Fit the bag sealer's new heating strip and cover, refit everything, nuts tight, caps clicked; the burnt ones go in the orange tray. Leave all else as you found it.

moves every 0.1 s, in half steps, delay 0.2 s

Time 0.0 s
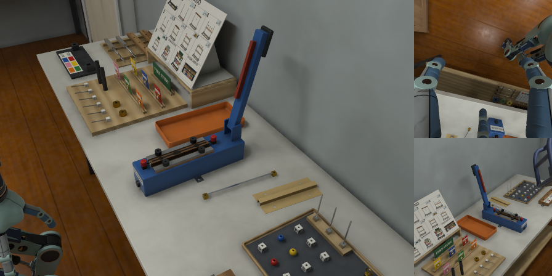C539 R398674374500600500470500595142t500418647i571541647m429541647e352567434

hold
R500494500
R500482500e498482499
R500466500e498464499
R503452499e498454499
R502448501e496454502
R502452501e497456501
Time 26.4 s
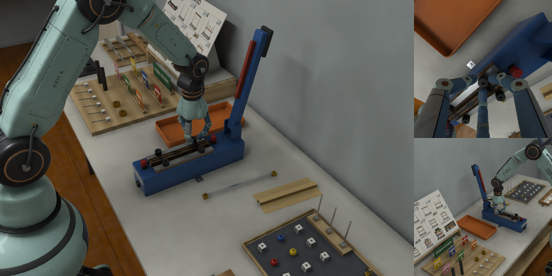C539 R488690487500600500554500416025t500479646i517510646m482510646e442565446

R500504500500550500500m504498500
R500502500500522500500t500504500i497498500m504498500
Rt500499500i497498500m504498500
Rt500501499i498499499m503498498
Rt500506497i492496496m508495495
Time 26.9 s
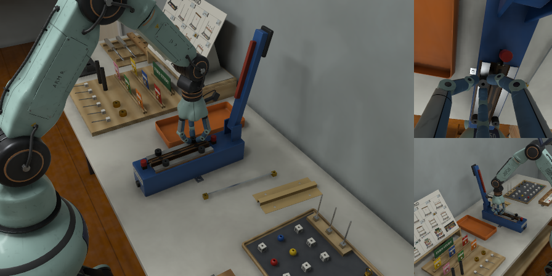C539 R488690487500600500517500401017t500483646i514508647m486508647e443565446

Rt500512495i486493492m514492491
Rt500512494i485492491m515491491
R502502501
hold
Rt500510495
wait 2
R500500500500476500500
R500500500500450500500
R502500501500422500500
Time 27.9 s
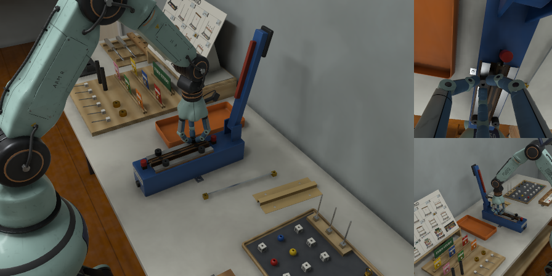C539 R488691487500600500519500402014t500485645i513507645m487507646e443566446

R502500501500398500500i487491492m516494491
R500500500500390500500
R500500500500388500500
R502500501500386500500
R502500501502386501500
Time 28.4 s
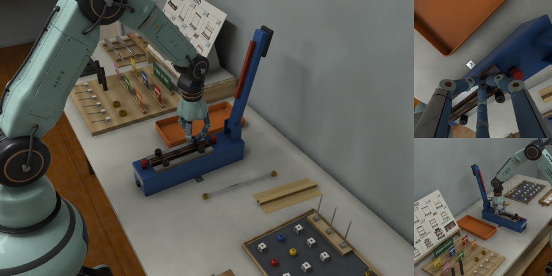C539 R488691487500600500586500449014t500485645i512508645m487506646e443566447

R502500501502386501500i488490492m516495491
R502500501501386498500
R499500502501388498500
R499500502500386500500
R501500503500386500500
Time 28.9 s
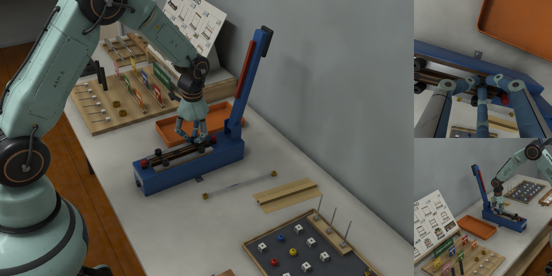C539 R489691487500600500587500550014t500485645i513507645m487506645e443565446

R499500502500388500500
R500500500500386500500
R500500500500386500500
R500500500501388498500
R499500502501386498500
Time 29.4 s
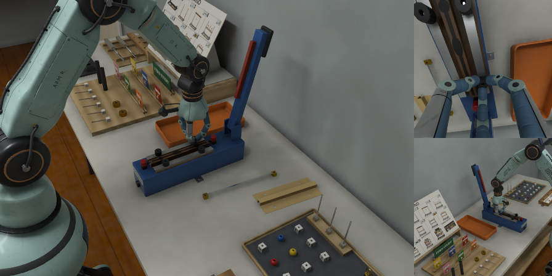C539 R489691487500600500499500600014t500485645i513507645m487506645e443566446

R500500500500388500500m515495493
R500500500500386500500
R500500500500386500500
R500500500501386498500
R500500500501386498500
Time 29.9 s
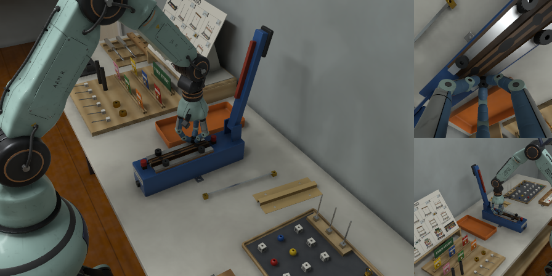C539 R489690488500600500418500557014t500485645i514507645m488507645e443566446

R500500500500390500500t500508497i489493494m511496494
R500500500500410500500t500503499i496497498m504498498
R500500500500438500500t500499500i501500500m499500500
R500500500500488500500t500497500i503501500m498501500
R500498500500536500500
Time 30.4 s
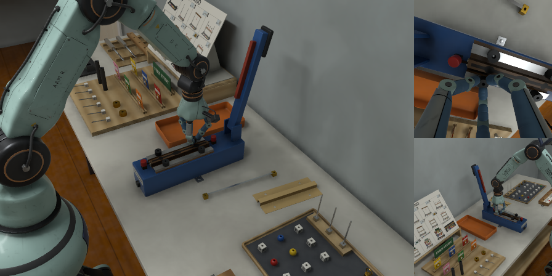C539 R489690488500600500409500458015t500485646i514508646m487507646e443566446

R500498500500578500500
R500498500500602500500
R500500500500610500500t500499500i500501500m498502500
R500500500500614500500
R500500500500614500500i500501500m498501500
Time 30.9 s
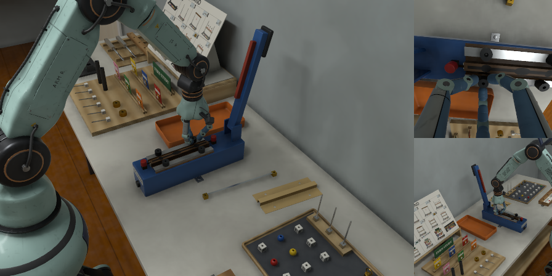C539 R489690488500600500401500512020t500482645i517508646m485508646e443565446

R500500500499614502500t500499501i501501501
R500500500499612502500t500498501m498501501
R500500500500614500500
R500500500500614500500i501501500
R500500500500614500500
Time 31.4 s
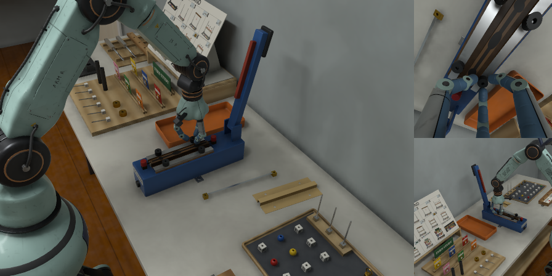C539 R489690488500600500461500592024t500480646i517510646m483510646e443565446

R500500500500612500500
R500500500500614500500
R500500500500614500500
R500500500502612501500
R500500500502614501500
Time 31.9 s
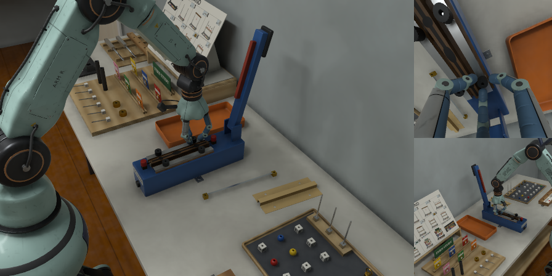C539 R488690488501600500562500579026t500479646i518511646m482511647e442565446

R501500498500614500500
R500500500499614502500
R500500500500614500500
R500500500500614500500
R500500500500614500500
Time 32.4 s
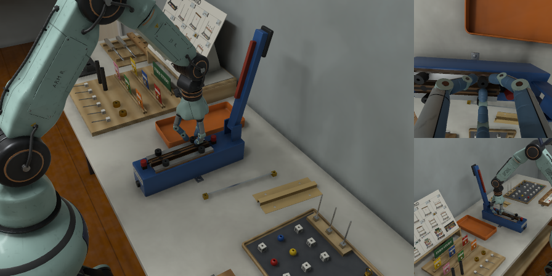C539 R489690488500600500599500485026t500479646i518511646m482511647e443565446

R500500500500614500500
R500500500500608500500t500505500i496498500m505497500
R500502500500590500500
R500504500500564500500t500505500i496498500
R500504500500536500500t500504500i496497500m504498500
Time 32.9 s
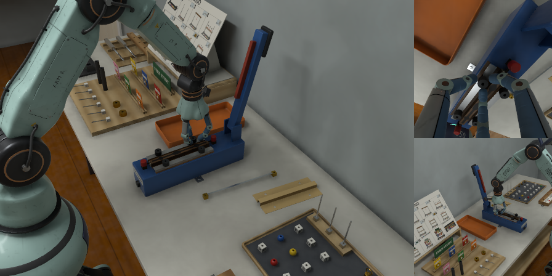C539 R489690488500600500538500408022t500482647i517510646m484510647e443565446

Rt500501499i499499499m503498498
Rt500505497i493496496m508495495
Rt500509495i488494493m513491492
R500500500500496500500t500510495
R500500500500476500500t500508496i490495495m511493494
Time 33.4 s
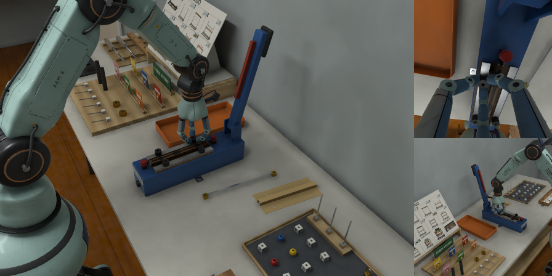C539 R489691487500600500517500401015t500485646i514508646m487508646e443566446

R500500500500450500500
R500498500500422500500m511493494
R500498500500400500500t500508497
R500500500500390500500i490495495
R500500500500386500500t500510496i488494494m513492493
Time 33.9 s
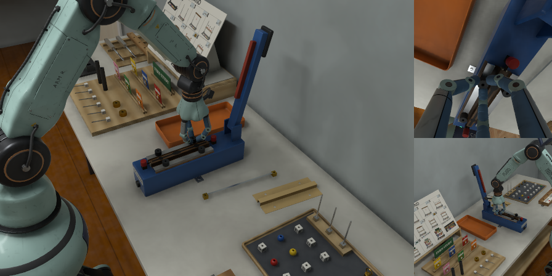C539 R489691487500600500558500418014t500485646i513507645m487508646e443566447

R500500500500386500500t500511495i487493493m515491492
R500500500500386500500t500512494i486493492m516490491
R500500500500386500500
R500500500502386501500
R502500501502386501500
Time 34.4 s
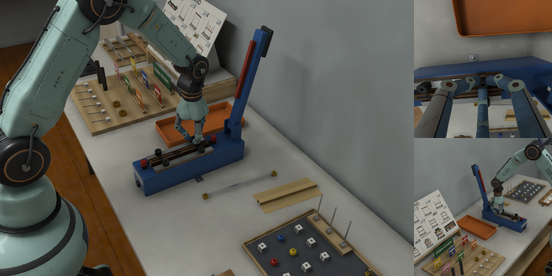C539 R488691488500600500600500510014t500485646i513507645m487507646e443566447

R502500501500388500500
R502498501501386498500
R502500501501386498500
R502500501500388500500
R502500501500388500500
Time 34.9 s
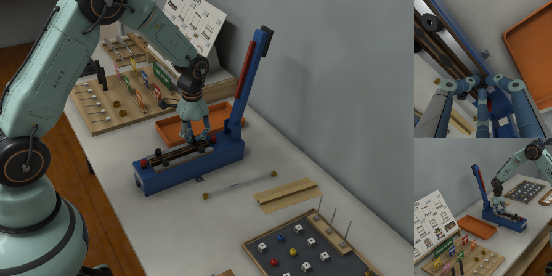C539 R488691487500600500539500592014t500485646i513507645m487507646e443566446

R502500501501386498500
R502500501501386498500
R502500501500388500500
R502500501500388500500
R502500501500386500500
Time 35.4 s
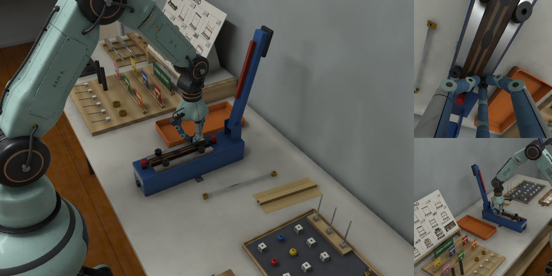C539 R488691487500600500440500580014t500485646i513507645m487507646e443566446

R501498503501386498500
R501498503501386498500
R500498500500390500500
R500498500500408500500
R500496500500434500500
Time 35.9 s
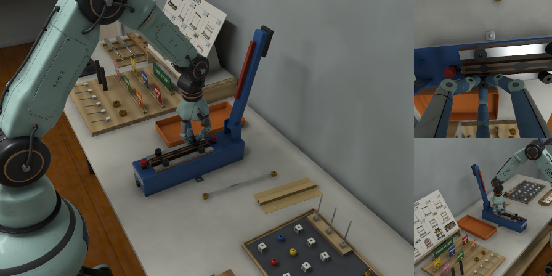C539 R489690487500600500401500487014t500485646i513507645m487508646e443565446

R500496500500464500500
hold
Rt500508496i491497496m511493493
hold
hold
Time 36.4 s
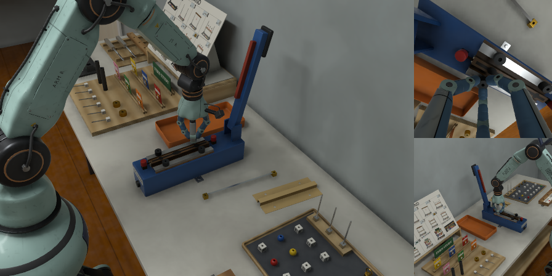C539 R489690487500600500414500449014t500485646i513507645m487507646e443565446

R500490500
R497480501500502500500
R489474505500510500500
R479472510500522500500
R456478521500546500500
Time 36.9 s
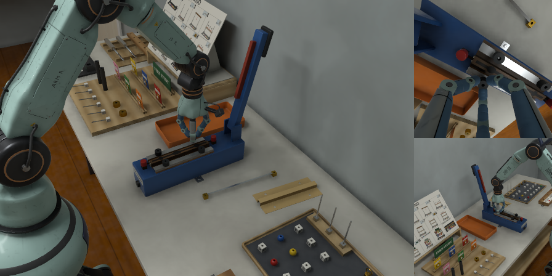C539 R488687488500600500413500450014t500486646i513508645m486508646e441563445

R432484531500572500500
R421492538500590500500i490496495m513492493
R421496538499598502500t500510495i489495494m514491492
R425500536499602502500t500511494i487494493m516490491
R430502535500602500500i487493493m516490490
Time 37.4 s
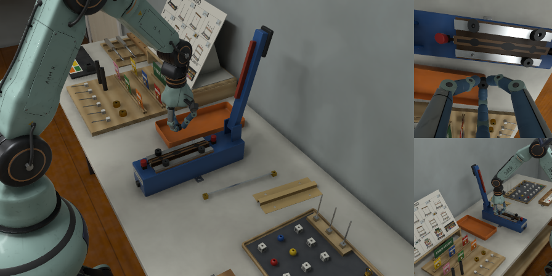C539 R473682495500600500400500507014t500486646i513508645m486508646e432559446

R431508533502604501500
R432516531502602501500
R436530529501602503500
R442542528501604503500
R451558525499602502500
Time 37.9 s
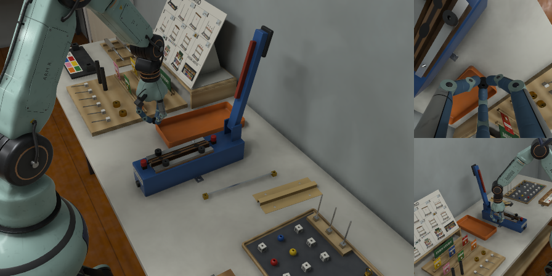C539 R454685504501600500448500585014t500486645i512508645m487508646e426559451

R460574519500600500500
R474582513500592500500
R485578507502576501500
R493562503502550501500
R498540499501524498500
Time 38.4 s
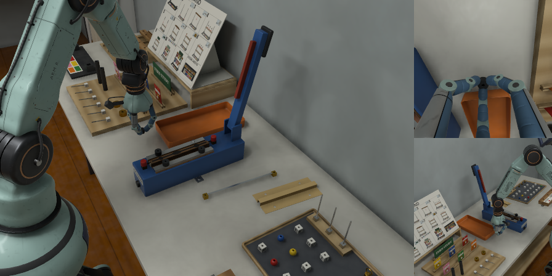C539 R443703510500600499533501594014t500486645i513508645m487508646e428569464

R500520500501508498500t499509496i489495494m514491492
Rt499507497i491497496m512492494
hold
hold
hold
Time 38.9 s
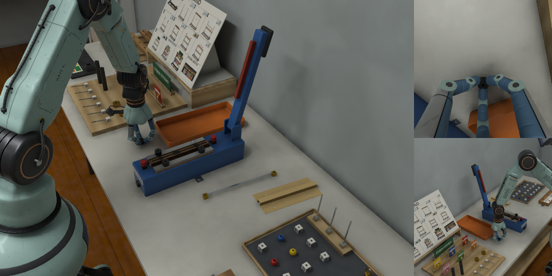C539 R443711510500600500549500587014t500485646i512508645m486508646e429572468

hold
R500504500
R501508498
R501510498
R500510500
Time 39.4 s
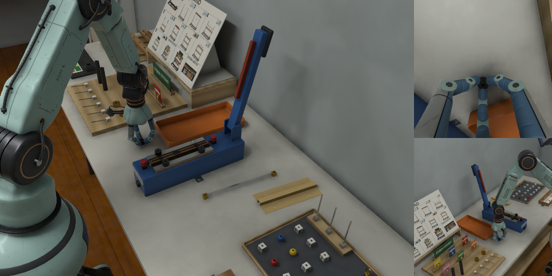C539 R443711510500600500549500587014t500485646i512508645m486508647e430573468

R500512500
R500498500t499509496i490495495m514492492
Rt499509496m514493493
Rt499509496m514492492
Rt499509496
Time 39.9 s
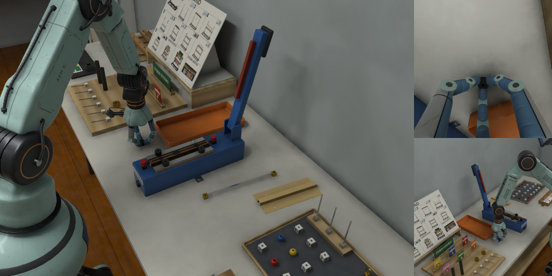C539 R443712510500600500548500587014t500486646i513508645m486508646e430573468

hold
hold
Rt500504498i495497498m507496497
Rt500500499i499500500m501500500
Rt500498500i502501500m498501500
Rt500496500i503502500m496502500
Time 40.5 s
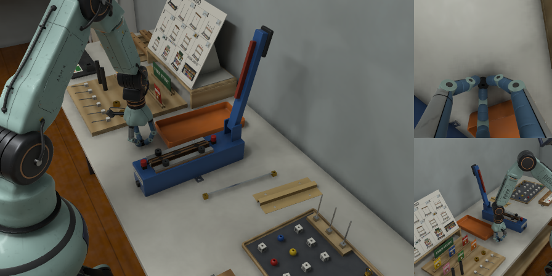C539 R443712510500600500549500587015t500485646i513508646m486508647e430573468

Rt500496500i504502499
Ri503502500
Rt500498500m498501500
Rt500498501i502501501
hold
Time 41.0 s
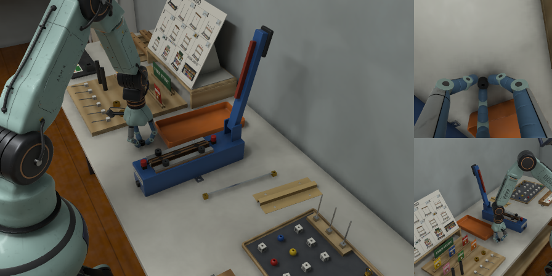C539 R443712510500600500549500587025t500480646i517510646m482510647e430573468

hold
R500482500500502500500
R500458500500510500500
R504434498500538500500
R510422492499568502500
R523418484499592502500
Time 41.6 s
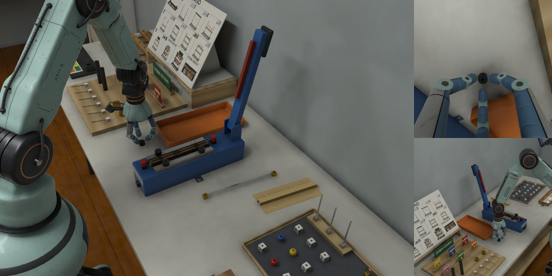C539 R443704510501600500559499581027t500478647i518511646m481511647e428568463

R537424477500604500500
R546438471500608500500
R553452466499612502500
R557468464499612502500
R562478463500610500500
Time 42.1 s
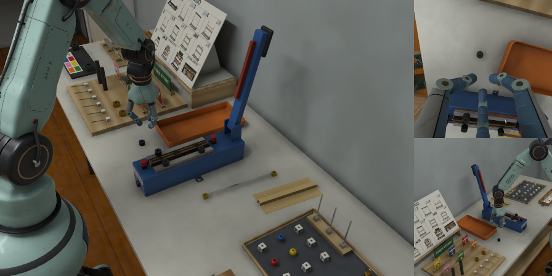C539 R453685503500600500600500498027t500478647i518511646m481511647e427559450

R562488463498610499500
R562494460498610499500
R564498459498610499500
R564500459500610500500
R564502459500610500500
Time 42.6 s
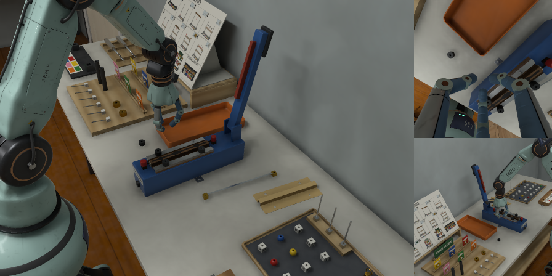C539 R470682492500600500549500413027t500478647i518511646m481511647e431558443

R569502455498610499500
R576504453497608501500
R576510453500604500500
R564520459498584499500
R545528470498556499500
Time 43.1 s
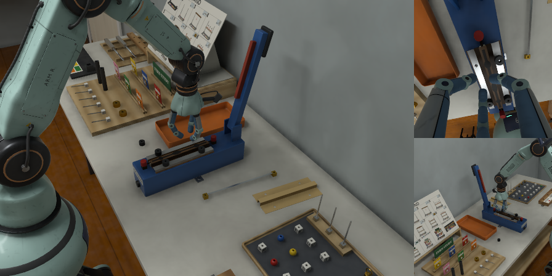C539 R489683480499600501452500412027t500478647i518511646m481511647e440561440

R523532487498530499500
R507532497
R500522500
R500510500t500506500i496498500m505497500
R500504500
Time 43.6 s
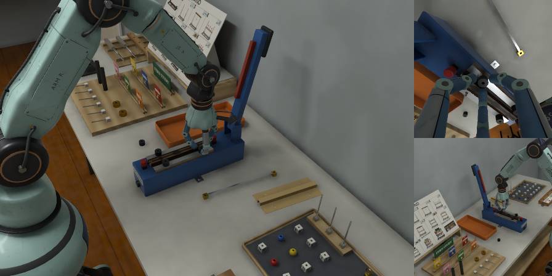C539 R495691476499600500430499428027t500478647i518511646m482511647e446565441

Rt500506500i496497500
Rt500504500i496497500m501500500
Rt500501499i496497500
Rt500507496i492495496m510494495
Rt500514492i484491490m518489489
Rm518489489
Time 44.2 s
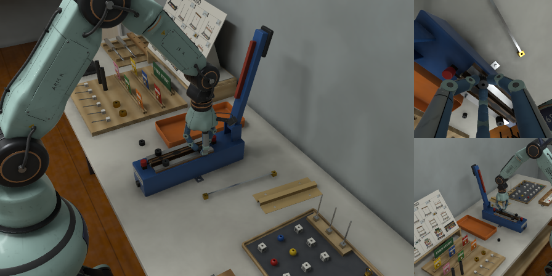C539 R495691476500600500431499428015t500485646i513508647m486508647e446565442

R500500500
Rt500513494m516490490
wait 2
R500500500500476500500
R500498500500446500500
R500498500501416498500
R500500500501394498500
R498498499500386500500t500515492i484489489m519489488
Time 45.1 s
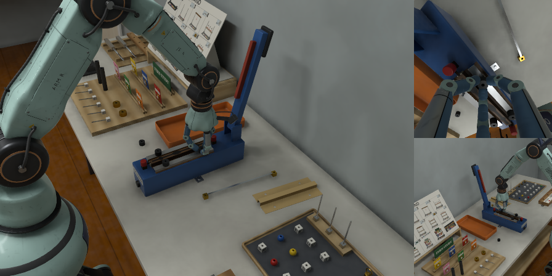C539 R495691476500600500453500412014t500486646i512508646m487508646e446565441

R500498500500382500500t500516491i482487487m521487486
R500500500500380500500t500518490i480486485m523486485
R498500499500380500500
R498498499500382500500
R500498500500380500500
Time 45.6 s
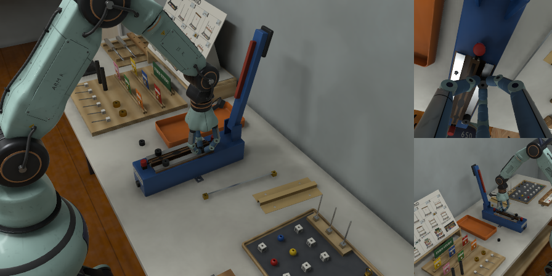C539 R495691476500600500554500416013t500486646i512508645m487508646e446565441

R500498500500380500500
R500498500500382500500
R500498500500382500500
R500498500500382500500
R500498500500380500500
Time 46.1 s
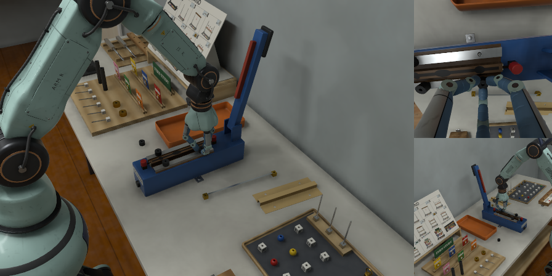C539 R495691476500600500599500511013t500486646i512508646m487508646e446565442

R500498500500382500500
R500498500502382501500
R500498500502380501500
R500498500501380498500
R500498500501380498500
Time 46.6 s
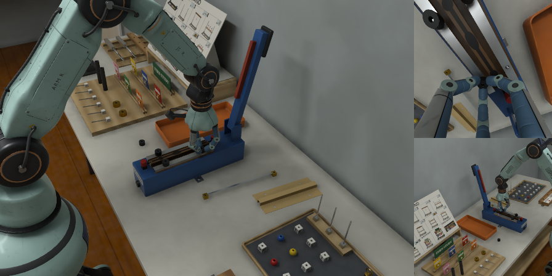C539 R495691476499600500535500594013t500486646i512508645m487508646e446565441

R500498500500382500500i481485486
R500498500500386500500t500514493i485489490m517489489
R500498500500406500500t500505498i495496497m506496497
R500498500500436500500t500499500i501501500m499500500
R500496500500488500500t500497500i502502500m497502500
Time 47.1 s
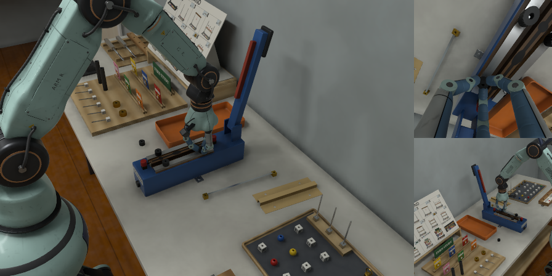C539 R495691476500600500434500575013t500486646i512508646m487508646e446565441

R500494500500538500500t500496500i503502500m497502500
R500496500500580500500
R500498500500606500500
R500500500500616500500t500498500i502500500m499501500
R500500500500618500500m499501500
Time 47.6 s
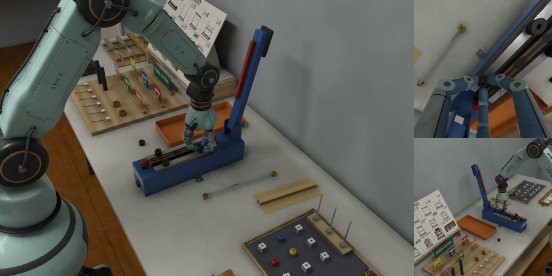C539 R495690476500600500453500589022t500481647i515510646m484510646e445565441

R500500500499618502500i502500500
R500500500499618502500m499500500
R500500500500620500500m499500500
R500500500500620500500
R500500500500618500500
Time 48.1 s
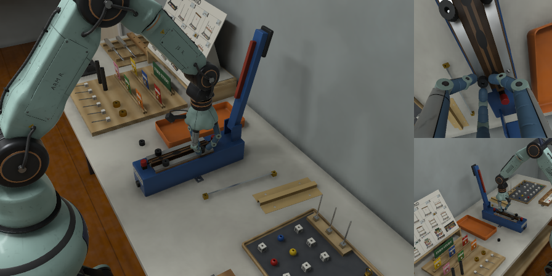C539 R495690476500600500557500582025t500479647i518510646m482510646e445565441

R500500500500618500500
R500500500500620500500
R500500500500618500500
R500500500500618500500
R500500500500618500500
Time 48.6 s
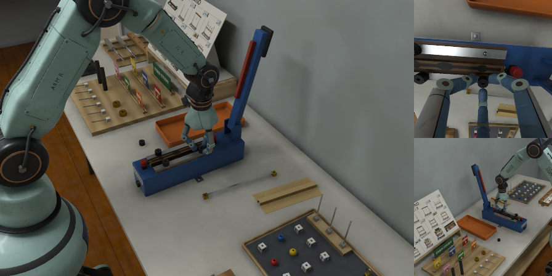C539 R495690476500600500599500485026t500479647i518510646m482510646e445565441

R500500500500618500500
R500500500500618500500
R500500500500618500500
R500500500500618500500
R500500500499618502500
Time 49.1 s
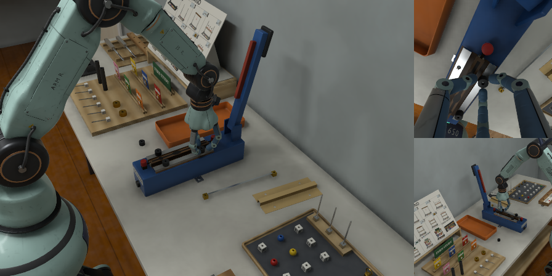C539 R495690476500600500531500405026t500479647i518510646m482510646e445565441

R500502500499616502500t500505500i497498500m504498500
R500504500500594500500
R500504500500564500500t500505500m504498500
R500502500500512500500t500504500i497498500m504498500
R500502500500462500500t500501500i497498500m504498500
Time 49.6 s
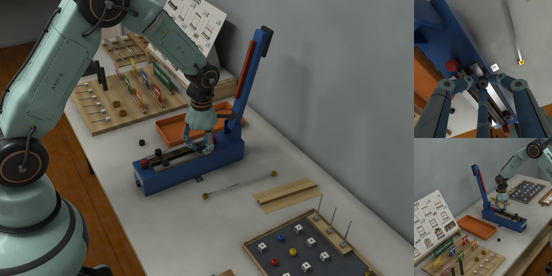C539 R495691476500600500439500421019t500483647i516509646m485509647e446565441

R500502500500420500500i501500500m501499499
R500502500500392500500t500508496i492495495m509495494
R500502500501382498500t500515492i484490490m518490489
R500500500501382498500t500520489i477486485m524487484
R498498499500382500500i479486486
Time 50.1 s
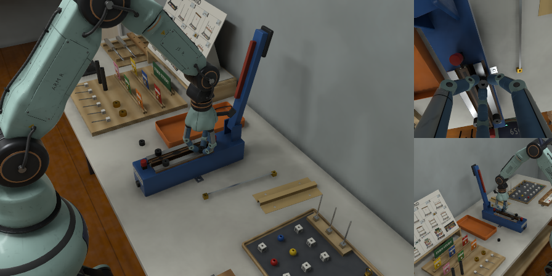C539 R495691476500600500492500400015t500485646i514509646m486507646e446565441

R500498500500382500500t500518490m523488485
R500498500500382500500
R500498500500382500500
R500498500500382500500
R500498500500382500500
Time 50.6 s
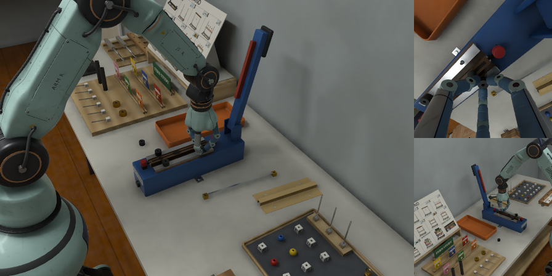C539 R495691476500600500585500448013t500486646i513508645m487507646e446565441

R500498500500382500500
R500498500502380501500
R500498500502382501500
R500498500501382498500
R500498500501382498500
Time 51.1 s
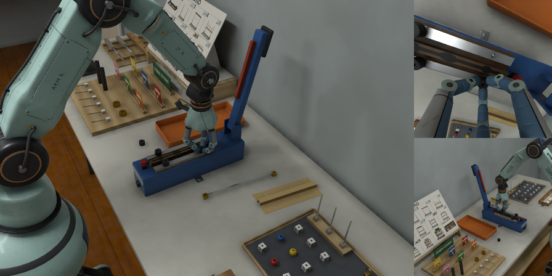C539 R495691476499600500585500553013t500486646i513508645m487507646e446565441

R500498500500382500500
R500500500500382500500
R499498502500380500500
R499498502500380500500
R500500500500386500500t500514493i485489490m517491490
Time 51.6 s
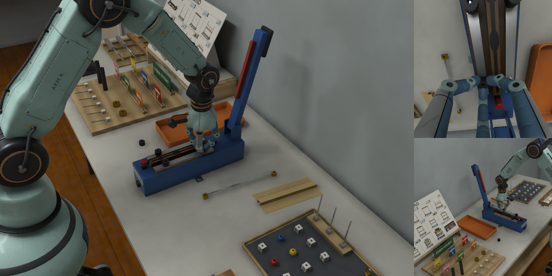C539 R495691476500600500491500600013t500486646i513508645m487507646e446565441

R500498500501406498500t500505498i495496497m506497497
R500498500501432498500t500499500i501501500m499501500
R500500500500464500500t500497500i502502500m497502500
Rt500497500i503502500m497502500
R499500502500498500500
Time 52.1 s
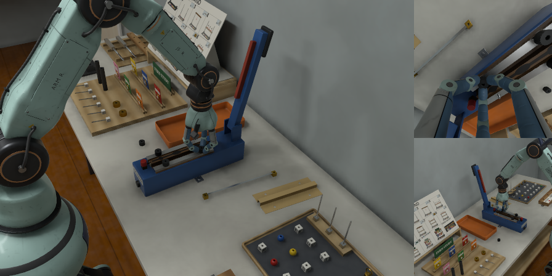C539 R495691476500600500420500560017t500484647i514509646m486508646e446565441

Ri501500500
R498500499500504500500i499499500
R500498500500524500500
R500496500500550500500
R500496500500582500500t500498500i501500500m499501500
